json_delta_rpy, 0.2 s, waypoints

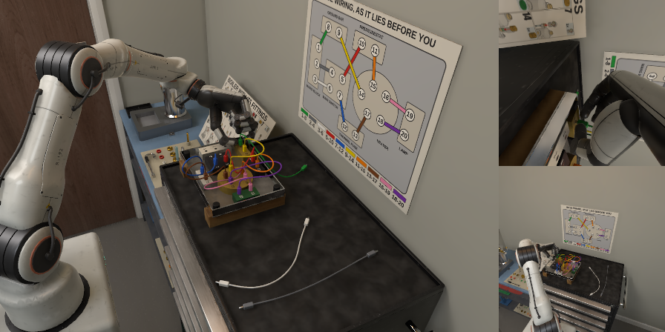R 630 250 77, -1 -80 -60, 100 -1 0, 3, tips 24 49 154, 25 85 157, 9 61 105, -14 57 93, -31 56 84. Base. Camera 238 -651 740, 34 72 -60, 91 -42 0

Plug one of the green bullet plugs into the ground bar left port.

{"arm": {"position": {"x": -0.3, "y": -9.3, "z": 13.9}, "grip": 0.00, "thumb": {"thumb_x": 0.0, "thumb_y": 2.0, "thumb_z": 0.0}, "index": {"index_x": 1.0, "index_y": -4.0, "index_z": -1.0}, "middle": {"middle_x": -0.1, "middle_y": 0.2, "middle_z": 0.4}, "ring": {"ring_x": 0.0, "ring_y": 0.3, "ring_z": 0.7}, "little": {"little_x": 0.2, "little_y": -0.2, "little_z": 0.2}}}
